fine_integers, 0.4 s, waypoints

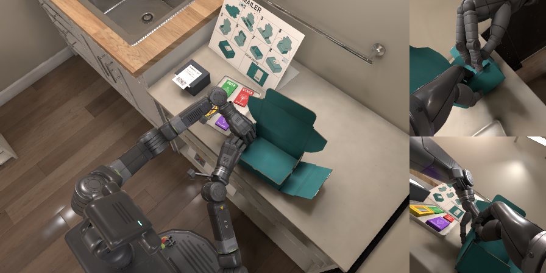R 536 138 885, 72 32 -62, 56 26 79, 0, tips 14 53 117, 24 48 124, 4 50 125, -12 51 122, -28 53 109. L 588 141 817, 3 -21 -98, -5 98 -21, 8, tips 17 -42 122, 22 -65 126, 5 -64 125, -12 -63 120, -28 -62 109. Base. Camera 177 -246 1979, 24 39 -89, 75 -66 -9
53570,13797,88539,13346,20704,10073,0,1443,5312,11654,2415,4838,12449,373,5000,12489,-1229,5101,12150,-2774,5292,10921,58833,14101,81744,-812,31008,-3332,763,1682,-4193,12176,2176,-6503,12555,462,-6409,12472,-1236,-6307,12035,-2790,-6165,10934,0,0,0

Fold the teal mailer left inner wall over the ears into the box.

53580,13786,88532,13347,20704,10073,0,946,3906,12054,2627,5349,12660,400,5034,12468,-1228,5104,12150,-2774,5298,10920,58782,14122,81466,-30,30657,-4327,0,1666,-6399,11097,2017,-4461,11797,449,-5612,12070,-1217,-6058,11946,-2757,-6012,10906,-6,4,4
